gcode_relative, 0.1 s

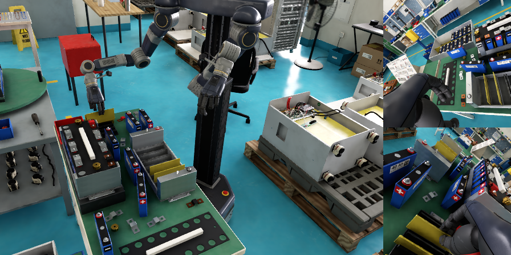R 408 -395 113, -1 0 -100, 49 87 0, 0, tips 15 39 125, 24 53 126, 6 53 126, -10 41 58, -21 40 53. L 411 229 356, 0 0 -100, -100 0 0, 40, tips 15 -19 124, 24 -74 126, 6 -74 125, -10 -40 66, -21 -39 59. Base. Camera 1357 713 962, -72 -42 -55, -53 84 6

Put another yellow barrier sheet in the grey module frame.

T2 G91 G1 X0.0 Y0.0 Z0.0 A0.0 B0.0 C0.0 S40.2
